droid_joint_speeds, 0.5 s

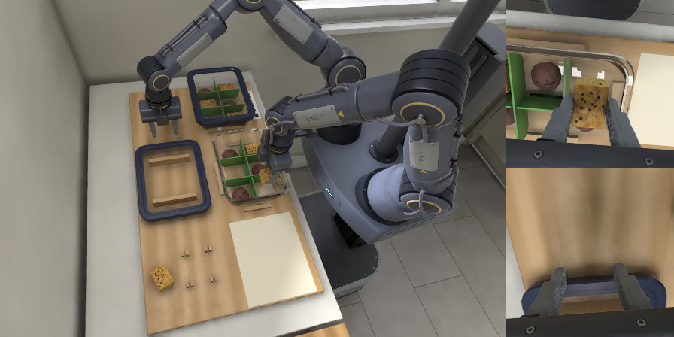R joints 18 51 20 73 -40 62 -69, 578 -282 68, 0 0 -100, -99 10 0, 52. L joints -37 38 3 112 -24 45 54, 339 -20 116, 0 0 -100, 10 99 0, 35. Torso joints 495. Base. Camera 639 430 877, -27 -51 -81, -93 35 10

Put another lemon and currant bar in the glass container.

[0.00, 0.00, 0.00, 0.00, 0.00, 0.00, 0.00, 0.53, -0.02, 0.15, -0.07, 0.04, -0.08, -0.20, 0.06, 0.70, 0.000, 0.000, 0.000, 0.000]
